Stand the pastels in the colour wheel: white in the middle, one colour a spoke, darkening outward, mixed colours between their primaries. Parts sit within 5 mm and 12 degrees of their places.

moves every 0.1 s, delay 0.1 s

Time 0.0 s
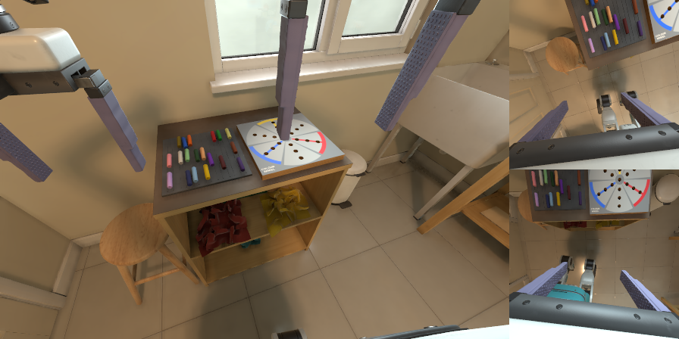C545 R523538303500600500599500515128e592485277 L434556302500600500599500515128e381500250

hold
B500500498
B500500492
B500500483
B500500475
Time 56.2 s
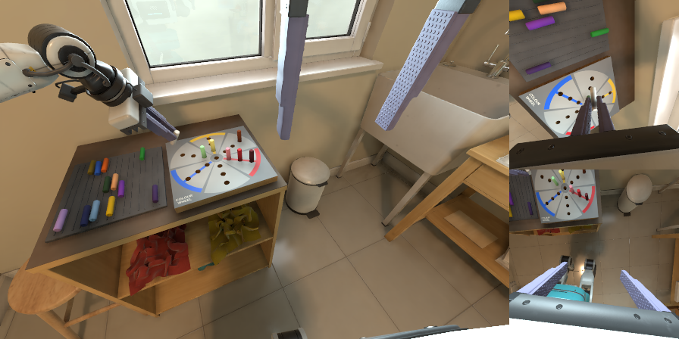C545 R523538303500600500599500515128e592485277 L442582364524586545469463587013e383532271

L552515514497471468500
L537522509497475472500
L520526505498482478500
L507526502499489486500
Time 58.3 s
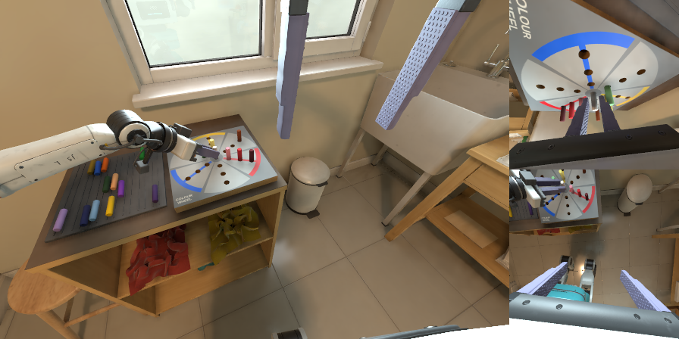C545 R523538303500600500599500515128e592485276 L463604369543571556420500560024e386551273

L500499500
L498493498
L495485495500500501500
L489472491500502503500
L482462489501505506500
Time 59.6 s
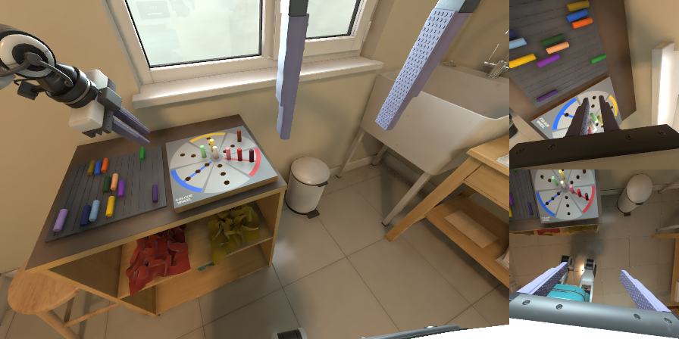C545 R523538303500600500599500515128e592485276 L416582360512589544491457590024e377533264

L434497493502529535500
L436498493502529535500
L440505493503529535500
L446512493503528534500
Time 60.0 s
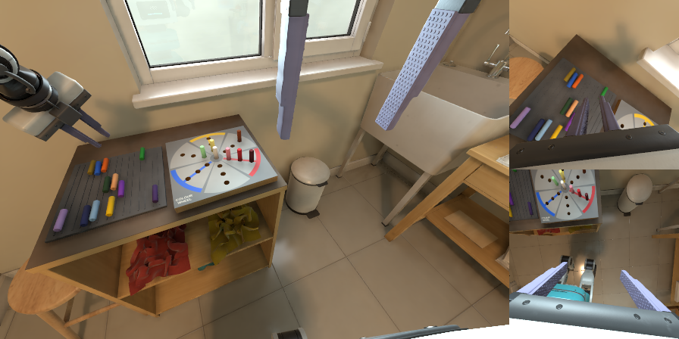C545 R523538303500600500599500515128e592485277 L387581356485586548551465579024e372531256

L458524495503525531500
L472532497502522527500
L486536498501517520500e495510489
L496535499501511512500
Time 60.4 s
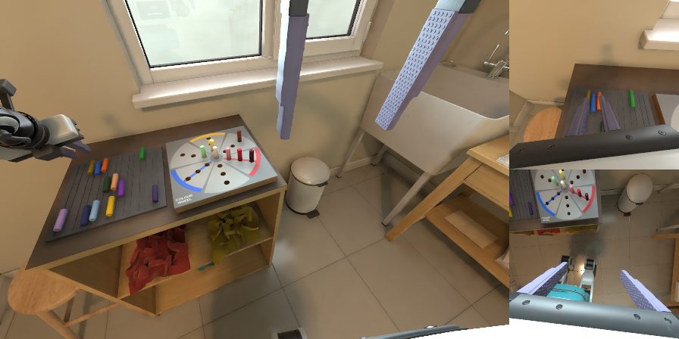C545 R523538303500600500599500515128e592485277 L371593354469574560585494552024e366536244

L500527500501505506500
L501518500
L501509500
hold
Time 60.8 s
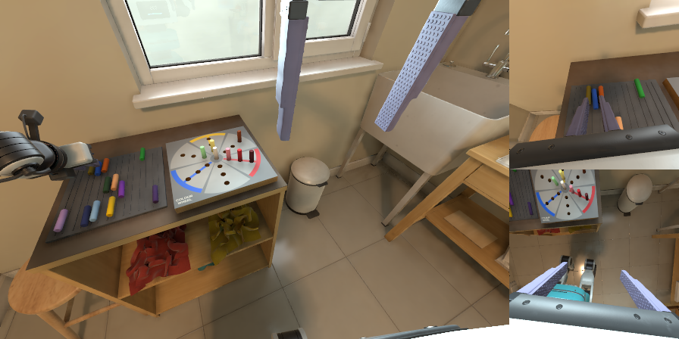C545 R523538303500600500599500515128e592485277 L371603354467570563589501545024e365540243

hold
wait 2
L501502497492500496500
L503505493484499491500
L505509492478499488500
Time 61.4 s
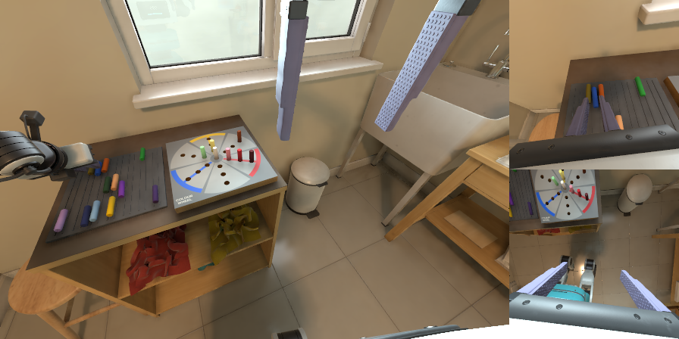C545 R523538303500600500599500515128e592485277 L371604354469574559589501546024e366540245

L505513493475500487500
L504514496477501488500
L502513498481501490500
L501511499489500494500
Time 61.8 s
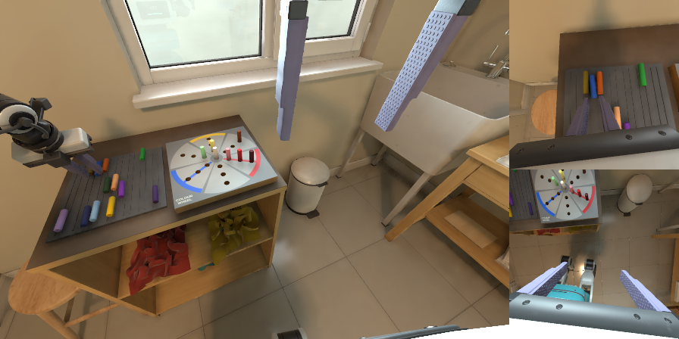C545 R523538303500600500599500515128e592485277 L372609351484594530589500546024e372537257

L500507501
L498503502
L497501504
L496500508
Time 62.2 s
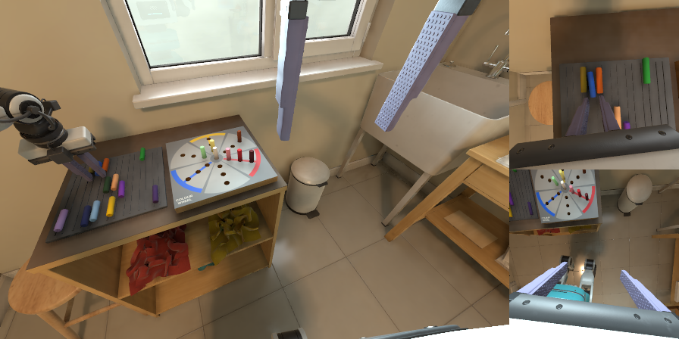C545 R523538303500600500599500515128e592485277 L373612351490597521589500546024e375539262

L495500510
L495500508503500501500
L496499505507500504500
L496498502514499508500
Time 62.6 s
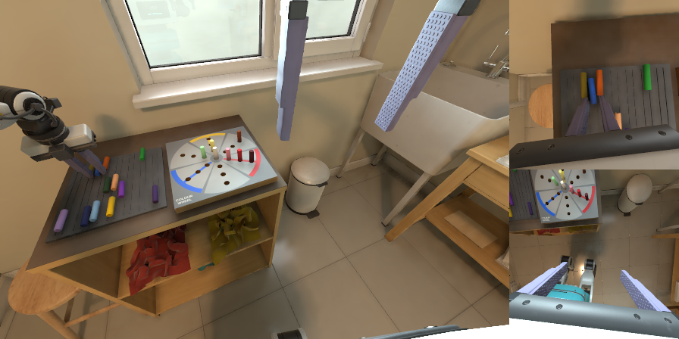C545 R523538303500600500599500515128e592485276 L371612355489597522589499546024e377539265

L498498501521499511500
L499497502524500512500
L500497503524501512500
L500498503518501509500
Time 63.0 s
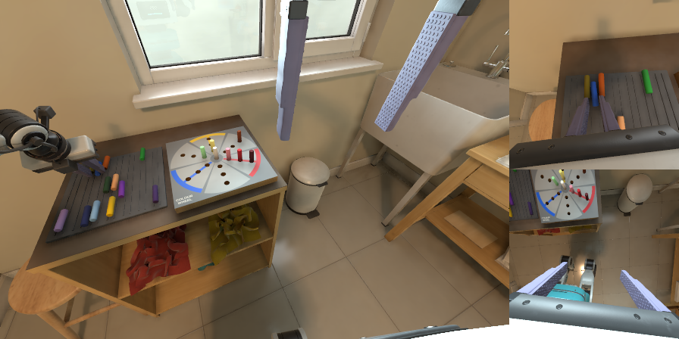C545 R523538303500600500599500515128e592485277 L370611356473581552589500546024e367541249

L500498503511500505486
L500499502505500502500
L500500501
hold
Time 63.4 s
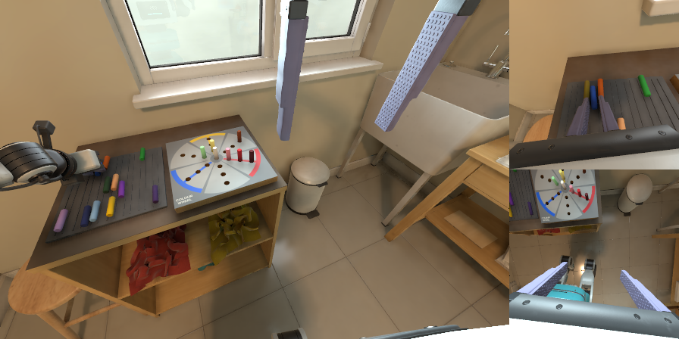C545 R523538303500600500599500515128e592485277 L370611357468571563589500546014e366542246

hold
L501496500499499499496
L505490500499497496500
Re500501500 L518480500497490488500e504488509
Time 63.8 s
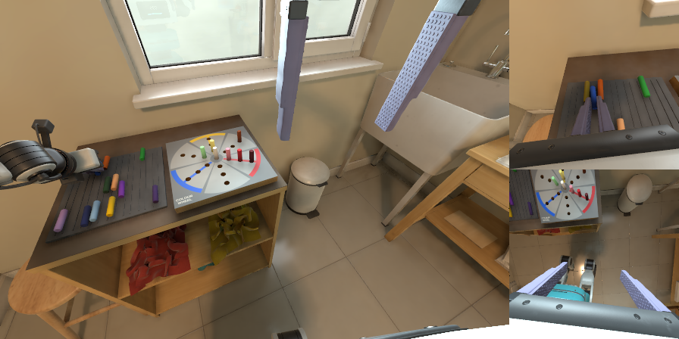C545 R523538303500600500599500515128e592485277 L370609357468572562588499547013e366542246

L535472499495482477500e509483519
L552469499492474467500
L564471498491469460500
L570479497490467457500
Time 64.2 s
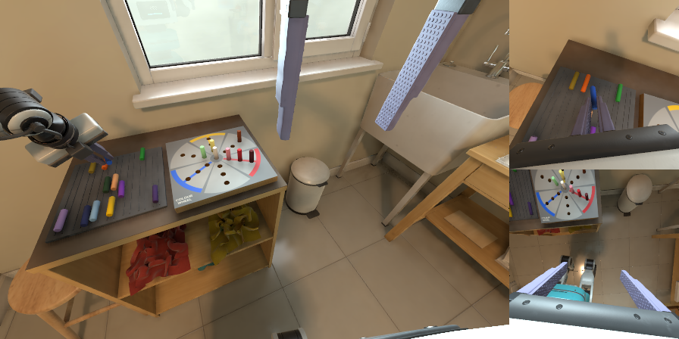C545 R523538303500600500599500515128e592485277 L388597356483586547563473573013e370536253

L572488496490467456500
L574496496491466456500
L575503497491466456500e502514504
L572506497491467457500e498517498
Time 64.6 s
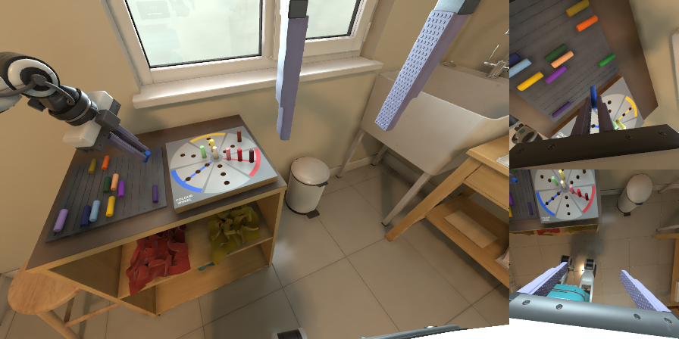C545 R523538303500600500599500515128e592485277 L420593355522591535495465594013e375537262

L569507497491469459500e496521494
L556507497493474466500
L538506498496482476500
L520505499498490486500
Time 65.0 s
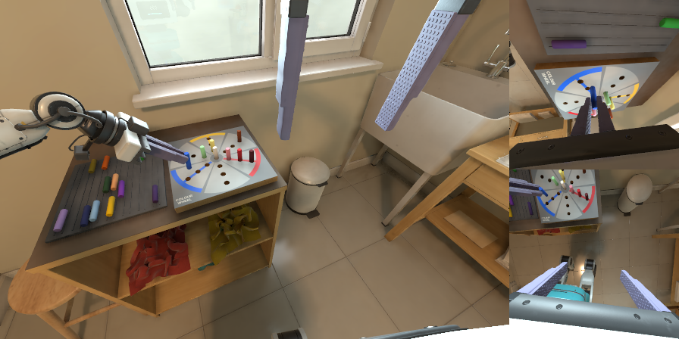C545 R523538303500600500599500515128e592485277 L447596353553574541444495582013e375544261

L508504500
hold
hold
L499503499
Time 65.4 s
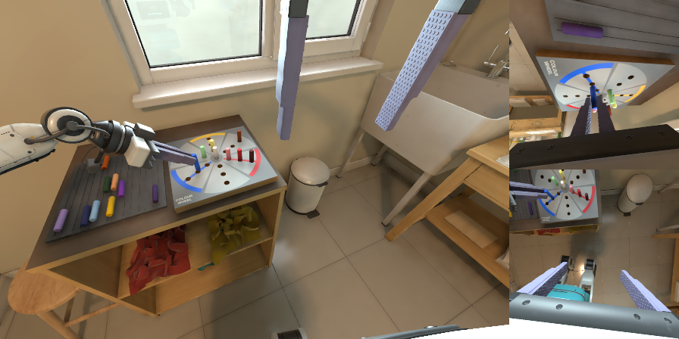C545 R523538303500600500599500515128e592485277 L451597353556570543439500579013e374547260

L498506499
L499510499
L499513500
L500512500
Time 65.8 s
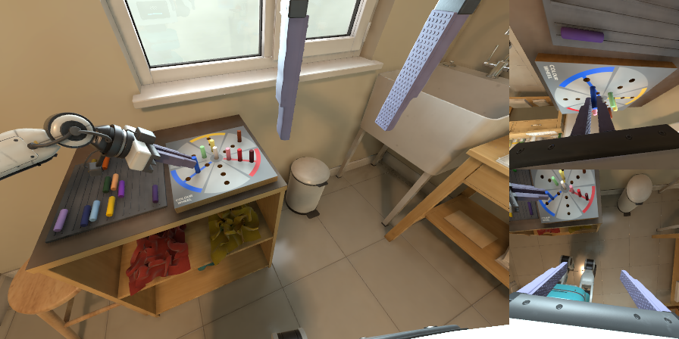C545 R523538303500600500599500515128e592485277 L450600353556570543439500579013e374548259

L500508500500500500511
L500505500
hold
hold
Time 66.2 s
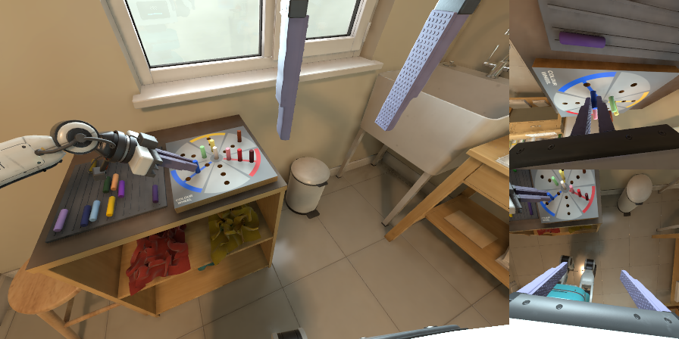C545 R523538303500600500599500515128e592485277 L450603353556570543439500579015e374550259

hold
hold
L499498500
L496495499500501502500
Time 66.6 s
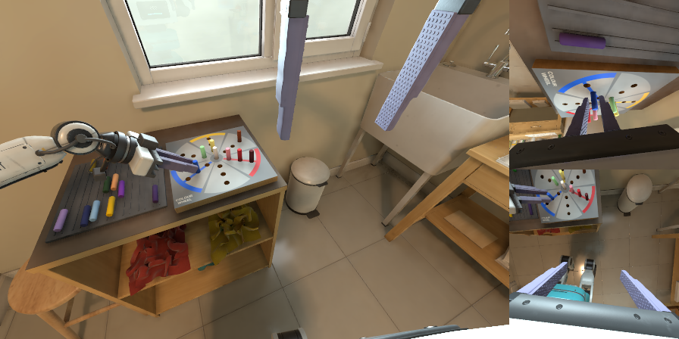C545 R523538303500600500599500515128e592485277 L450603353556571543439500579024e374550259

L489490497501503505500
L474484497504510512500
L458481499506517520500
L447484503507523529500
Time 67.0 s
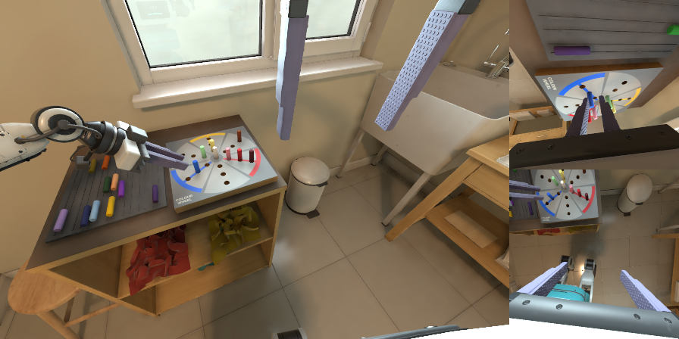C545 R523538303500600500599500515128e592485277 L442598352551576541449489585024e373547258

Re500500500 L441490507509528535500e505478509
L440494510510531537500
L439496512510531538500
L440497512510531539500
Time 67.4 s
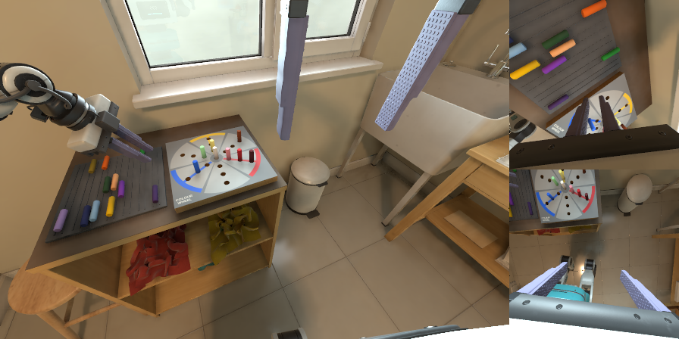C545 R523538303500600500599500515128e592485277 L413593356519591537510461591024e374537261

L442498512510531539500
L442501512510531539500
L444504511510530538500
L448510510510529536500
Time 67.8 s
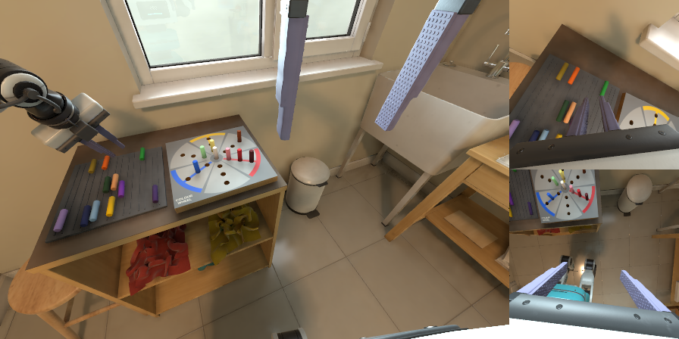C545 R523538303500600500599500515128e592485277 L387593361486585550570473566024e372536256

L455516508509526533500e488505478
L467518506507519524500e491507484
L480517504505513515500
L490515502502506508500
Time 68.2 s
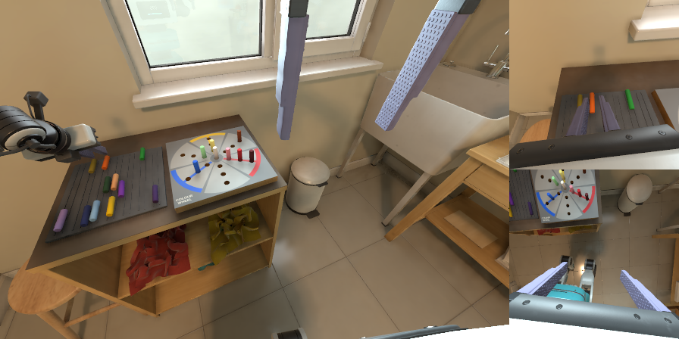C545 R523538303500600500599500515128e592485277 L372601364474571565592498539024e368540249

L497511500
L500504500
hold
hold
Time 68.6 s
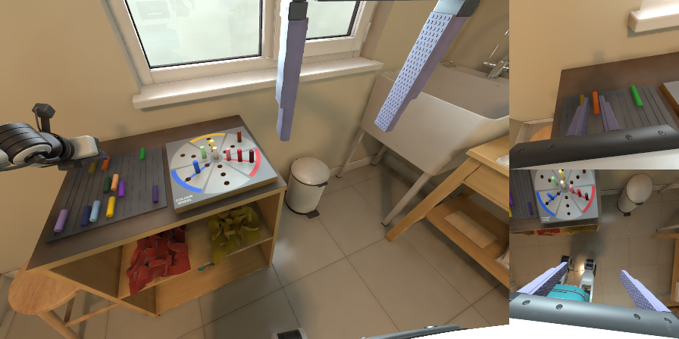C545 R523538303500600500599500515128e592485277 L371604364473570566593501538024e368541249

L501506500500501499500
L502511499500502499500
L501513498
L501512499500501500500
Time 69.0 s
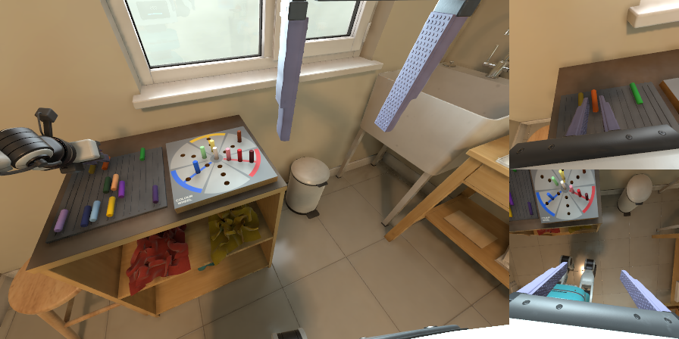C545 R523538303500600500599500515128e592485277 L372607364475571566593500536024e368542249

L500510500
L500507500500500500486
hold
L500501500
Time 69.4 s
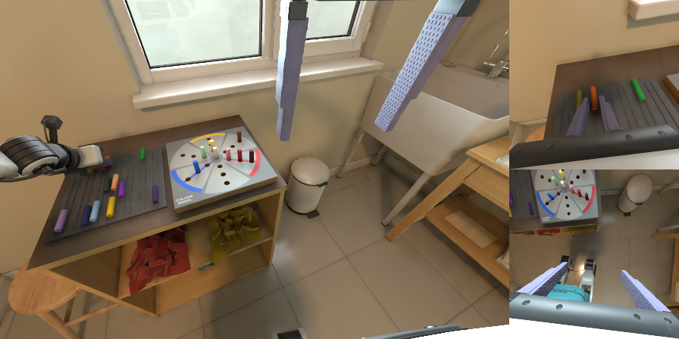C545 R523538303500600500599500515128e592485277 L372611364475571566593500536024e368543249

hold
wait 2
L500499500500500500496
L500494500
L502486501500500499500
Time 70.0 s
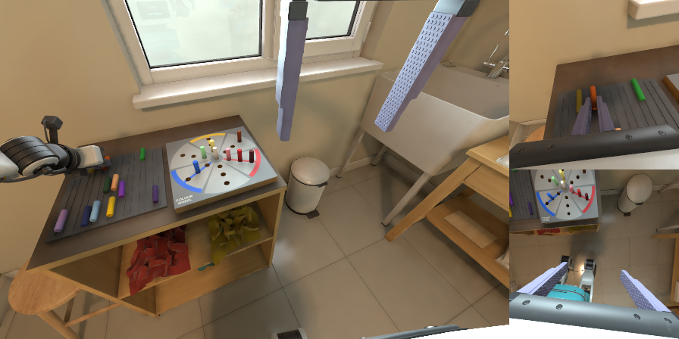C545 R523538303500600500599500515128e592485277 L372611364475571566594500535013e368543249

L509475502499496495500
L519465505498491490500
L537460509496483481500
L552458513494477473500e522478535
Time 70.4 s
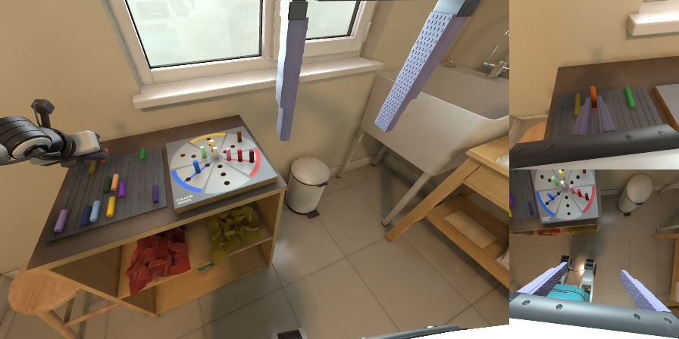C545 R523538303500600500599500515128e592485277 L376601365477573564591493541013e369540251

L564462515492473468500
L571468515492470465500
L575480515492469464500
L575490516493469463500
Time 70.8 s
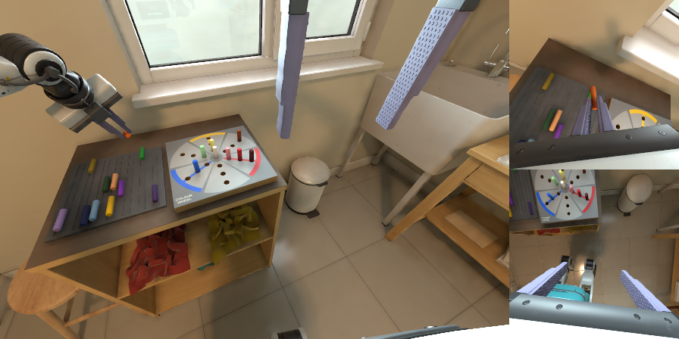C545 R523538303500600500599500515128e592485277 L403583371492587548555464575013e381531269

L576498516493469463500
L576503516493469463500
L577506516493469463500
L576508516493469464500
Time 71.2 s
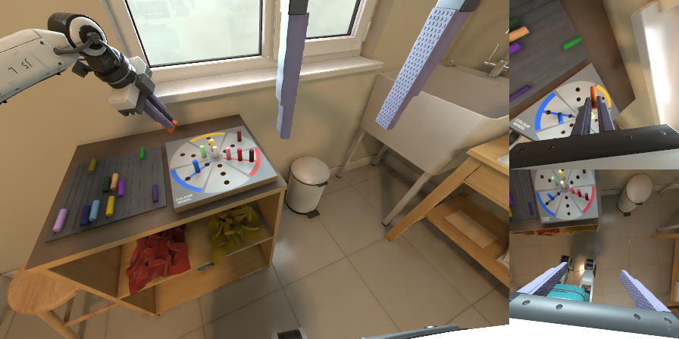C545 R523538303500600500599500515128e592485277 L437581378522589540491461592013e396533281

L570515514493471467500
L562522513494474470500
L545526510497481477500
L529526506499488485500
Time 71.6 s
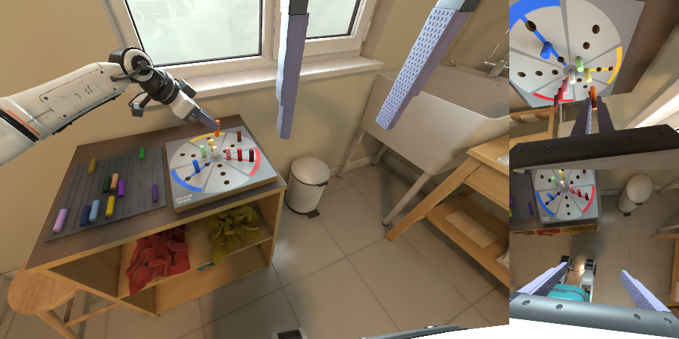C545 R523538303500600500599500515128e592485277 L468588384545576546439490578013e404543286

L513521503499494493500
L504514501500498498500
L499507500
hold
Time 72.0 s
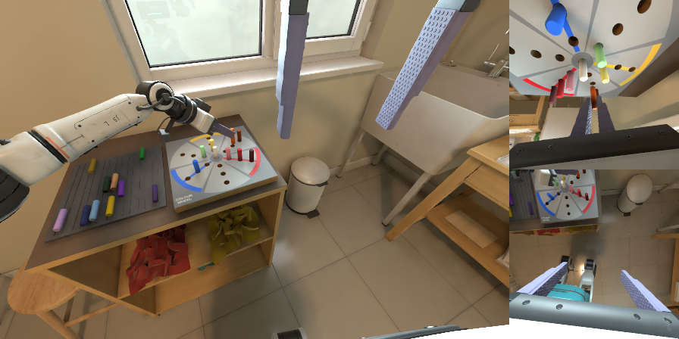C545 R523538303500600500599500515128e592485277 L476597386550570550429500571013e406551286

hold
L500500500
hold
L499502500
L499505500
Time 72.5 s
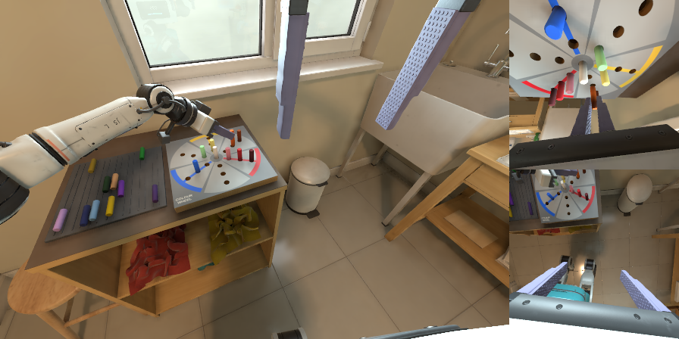C545 R523538303500600500599500515128e592485277 L476597386550570550429500571013e405551286

L499509501
L500511500
L500511500
L500509500500500500511
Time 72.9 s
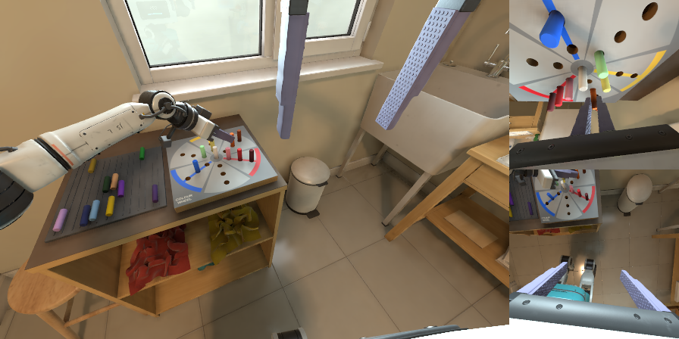C545 R523538303500600500599500515128e592485277 L476601386550570550429500571013e406553286

hold
hold
hold
hold
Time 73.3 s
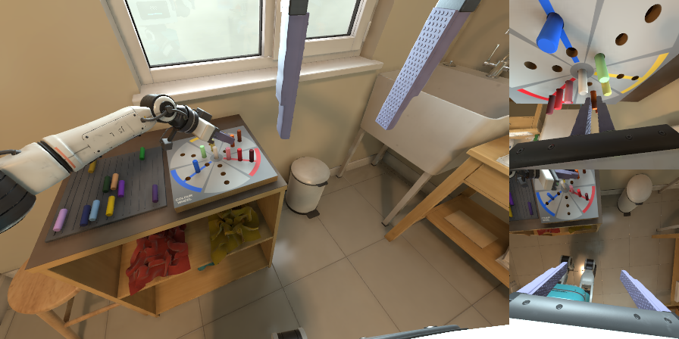C545 R523538303500600500599500515128e592485277 L476603386550570550429500571023e406554286

L500500500
L499499500
L498494498
L494487495500501501500
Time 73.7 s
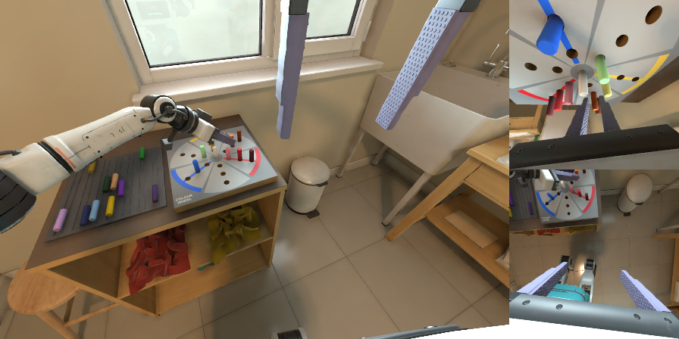C545 R523538303500600500599500515128e592485277 L475603386550571550429500571024e406554286

L482478491501504505500
L468474488502509511500e481477493
L452477486504516519500
L438485484505523527500
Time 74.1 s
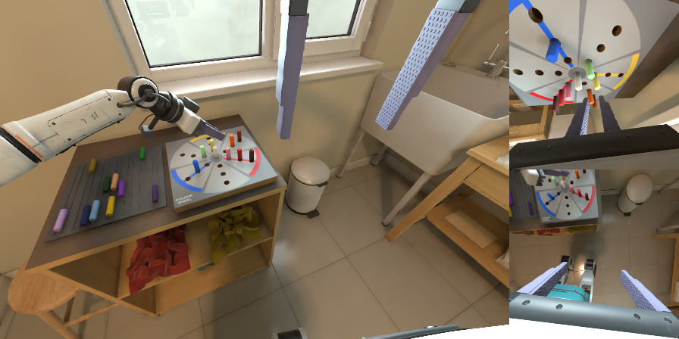C545 R523538303500600500599500515128e592485277 L465594381546575548437489577024e400548284

L427492484506528532500
L421495484506530535500
L419497484506531537500
L419497484507531538500
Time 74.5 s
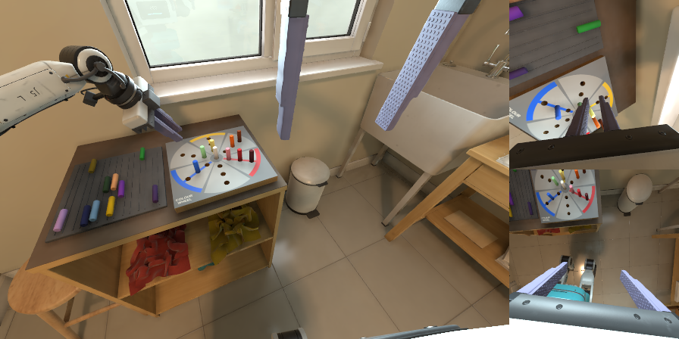C545 R523538303500600500599500515128e592485277 L432590374523588541487461591024e391539278

L420498484507531538500
L420498484507531537500
L422499484507531537500
L424503484507530537500e470498457
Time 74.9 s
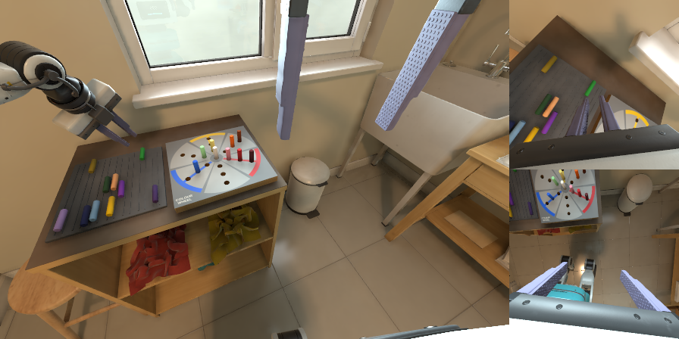C545 R523538303500600500599500515128e592485277 L397589367493588548552463577024e379535266

L431512485506528534500e474504458
L441520486505525530500
L457525490504519522500
L473526493503512514500
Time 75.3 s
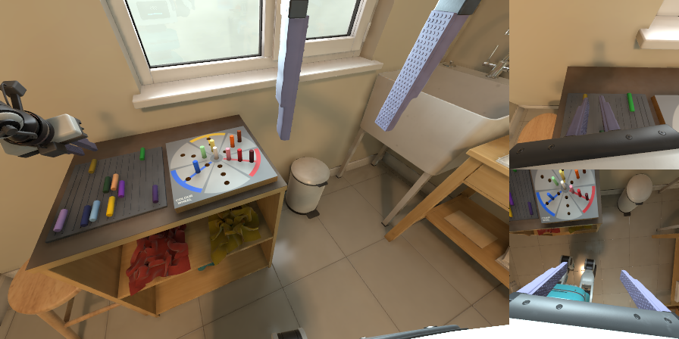C545 R523538303500600500599500515128e592485277 L368595361475574562589493545024e367537248

L487522497501506507500
L497515499
L500507500
L500502500500499500500
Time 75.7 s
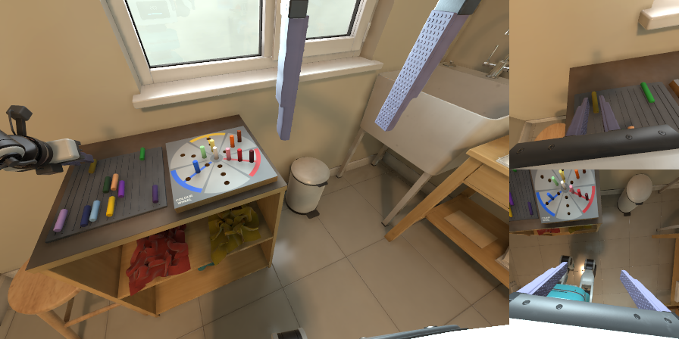C545 R523538303500600500599500515128e592485277 L363603359474571565593500537024e365541243

hold
hold
L500505501
L500511502501500500500
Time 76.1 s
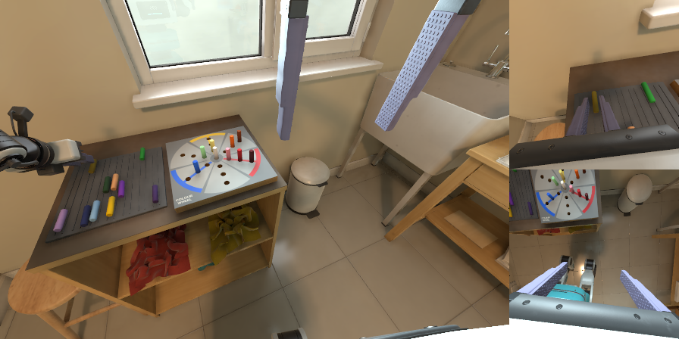C545 R523538303500600500599500515128e592485277 L363604359473571565593500538024e365541243

L500514502
L500513501
L500510500
L500507499500500500486
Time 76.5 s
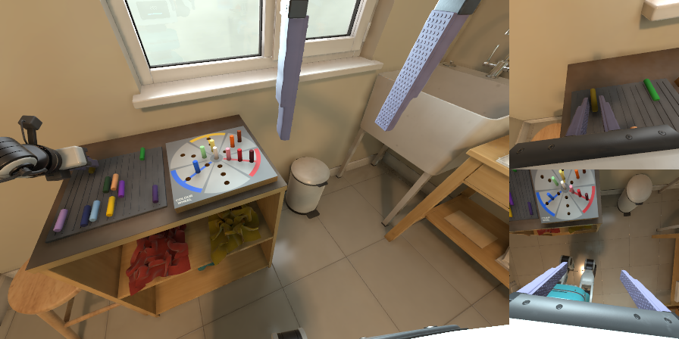C545 R523538303500600500599500515128e592485277 L363609360473570566593500538024e366543244

hold
hold
hold
hold
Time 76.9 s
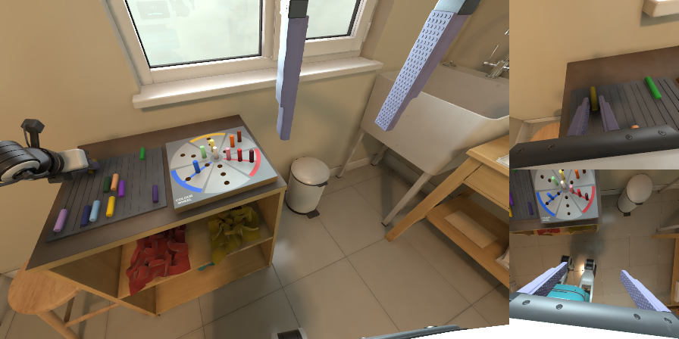C545 R523538303500600500599500515128e592485277 L363611360473570566593500538014e366544245

hold
L500499501500499499500
L504494502500497497496
L510487505500494493500
L522478511500486485500
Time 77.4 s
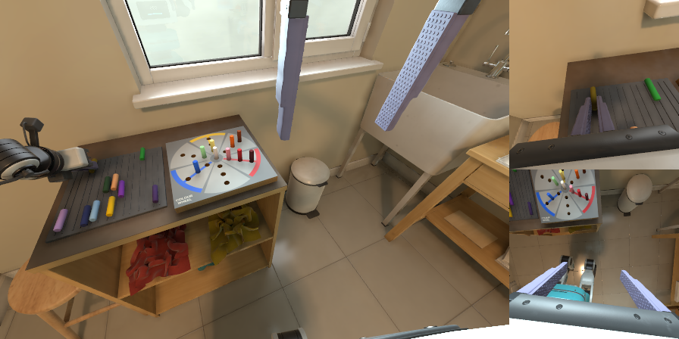C545 R523538303500600500599500515128e592485277 L364609361474571565591497541013e366543246

L535471516500478476500
Re499500500 L547470521499472469500e519487535
L555473524499468465500
L559481525500466463500
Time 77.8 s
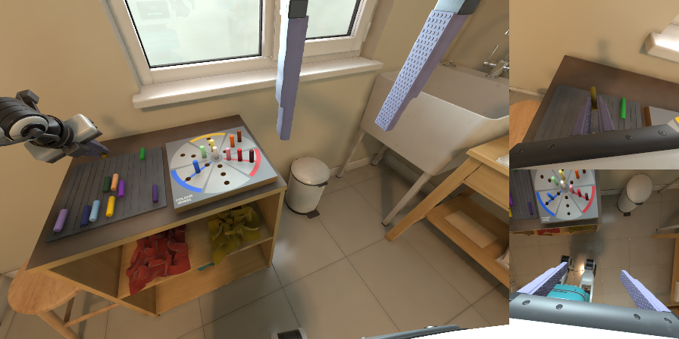C545 R523538303500600500599500515128e592485277 L378598367480579558570470565013e371539256

L561490525501465462500
L562498525501465462500
L563502526500465461500
L564504526500464461500
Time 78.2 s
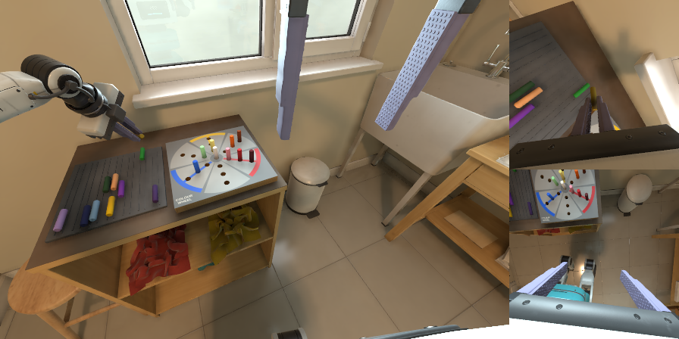C545 R523538303500600500599500515128e592485277 L405593378499586552502448586013e383539272

L564505526501464462500
L563506525501465463500
L559506524501467464500
L550506521501472469500
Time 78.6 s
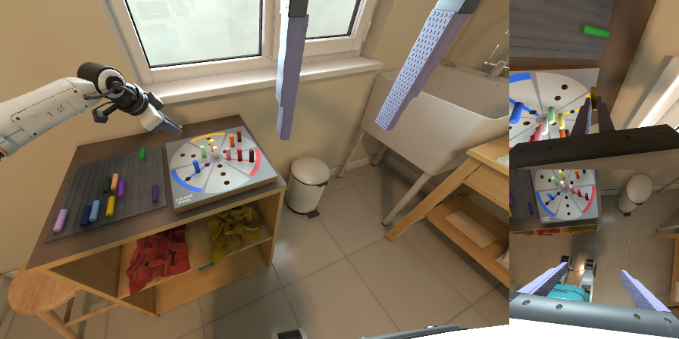C545 R523538303500600500599500515128e592485277 L437595391521579558427474563013e398547282

L539505516501478476500
L523503510501487486500
L510502504501494494500
L502501501
